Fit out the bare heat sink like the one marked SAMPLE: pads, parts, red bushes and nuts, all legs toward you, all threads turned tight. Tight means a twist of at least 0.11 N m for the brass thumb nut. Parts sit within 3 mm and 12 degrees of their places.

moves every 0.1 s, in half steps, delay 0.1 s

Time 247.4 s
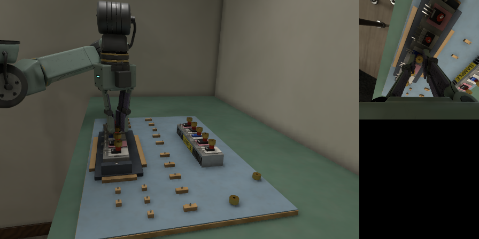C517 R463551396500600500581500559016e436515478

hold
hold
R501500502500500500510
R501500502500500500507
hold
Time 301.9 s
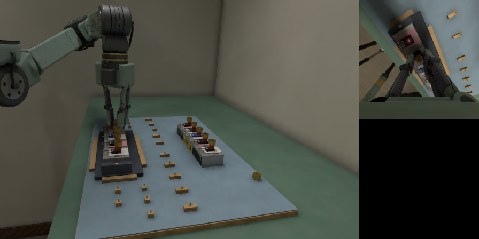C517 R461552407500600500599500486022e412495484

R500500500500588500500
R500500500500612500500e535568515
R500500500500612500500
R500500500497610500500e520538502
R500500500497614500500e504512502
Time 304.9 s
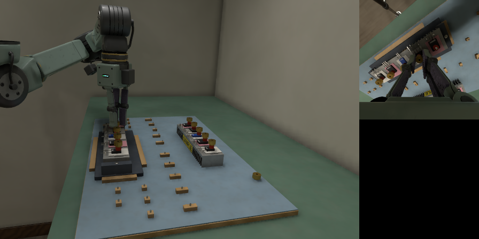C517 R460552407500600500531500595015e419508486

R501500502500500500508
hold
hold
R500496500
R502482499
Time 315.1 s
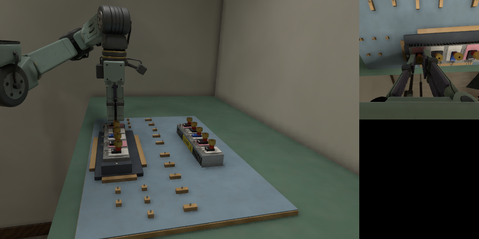C517 R457551419500600500511500401016e405507490

R498502501500610500500e501506502
R498502501498608501500e501506502
R497502500498606501500e497498500
R497502500500608500500e500502500
R497502500500606500500e499498498
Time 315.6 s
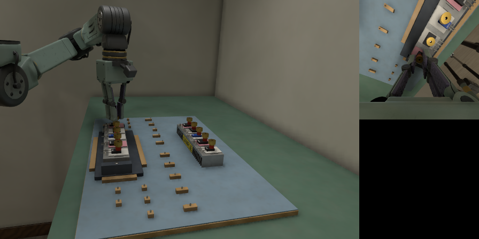C517 R458551418500600500423500436016e405507490

R498502501501608502500e503502500
R498502501501606502500e503502500
R498502501501608502500e497494500
R497502503498608501500e497500500
R497502503500608500500e497500500
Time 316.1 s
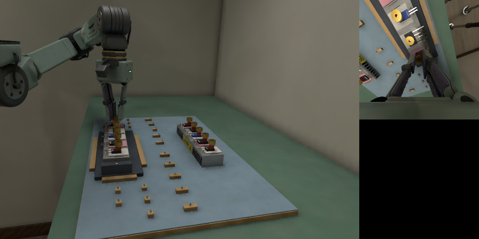C517 R458551418500600500404500528016e405507490

R497502503501608502500e500500500
R497502503501608502500e502500499
R497502503501608502500e500498500
R497502503500606500500e497496500
R498502504500606500500e502504499
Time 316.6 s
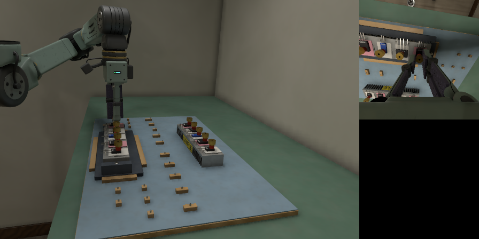C517 R458551418500600500471500596016e405507490

R500502503501608502500e501502502
R500500503501606502500e510514502
R500500503500600500500
R500500503500564500500
hold
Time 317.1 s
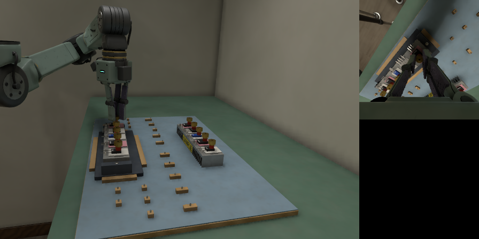C517 R457551418500600500559500581016e407511491

R500500503502504499500
hold
hold
R501502502500498500510
R501502502500490500507
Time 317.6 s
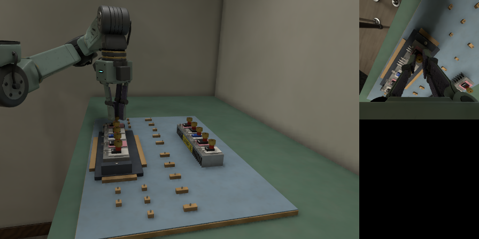C517 R457551418500600500563500578016e408513491

R501502502501454502500e485468497
R500500500501416502500
R499498498502394499500
R500500500502392499500
R500500500500390500500e476456489
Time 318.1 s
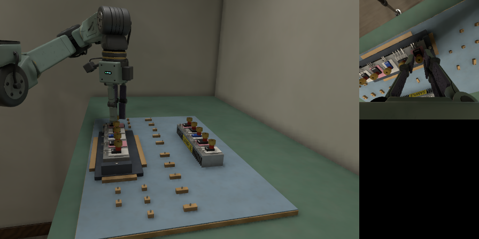C517 R457551418500600501506499600023e404504490

R500498500500392500500e484472493
R500500500500392500500e493492498
R500500500500392500500e500506503
R500500500500390500500e497498500
R500500500500390500500e497496500
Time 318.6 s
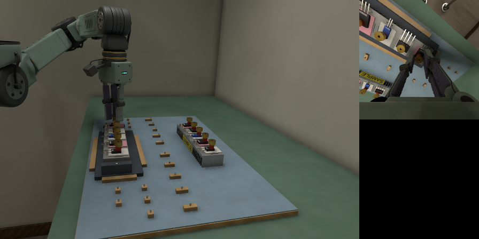C517 R457551418500600500419499559023e400498488

R500500500500392500500e501504502
R500500500500390500500e501506502
R500500500502388499500e501502502
R500500500502390499500e500500500
R500500500500392500500e499498498
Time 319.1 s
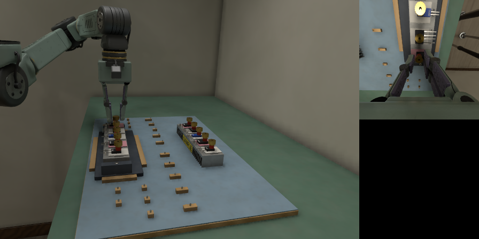C517 R457551418500600500407500464023e400498488

R500500500500390500500e499498498
R500500500500390500500e500498500
R500500500500390500500e500500500
R500500500500390500500e500500500
R500500500500390500500e503506500
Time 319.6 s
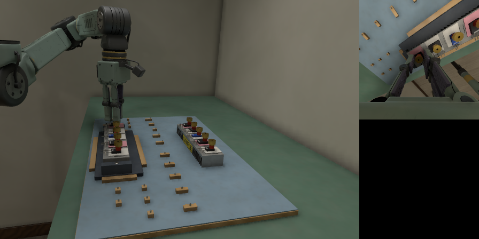C517 R457551418500600500480500402023e400497488

R500500500500390500500e499498498
R500500500500390500500e499496498
R500500500501390502500e503500500
R500500500501392502500e507508502
R500500500500392500500e499498498
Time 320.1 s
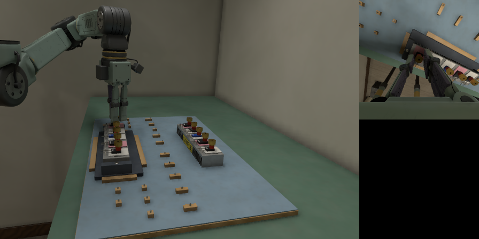C517 R457551418500600500572500430023e400497488

R500500500502390499500e497496500
R500500500500392500500e491484495
R500500500500406500487
R500500500500480500500
R500500500500562500500e521540514
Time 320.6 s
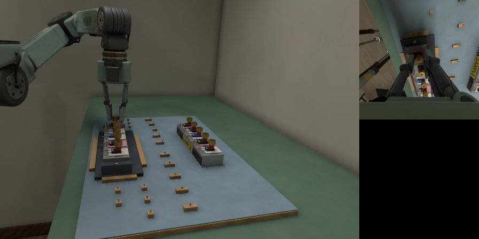C517 R457551418500600500599500512019e398494486

R501500502500602500500
R502500499500610500500
R502500499499614498493
R502500499497612500500e516534507
R502500499498612501504e501502502
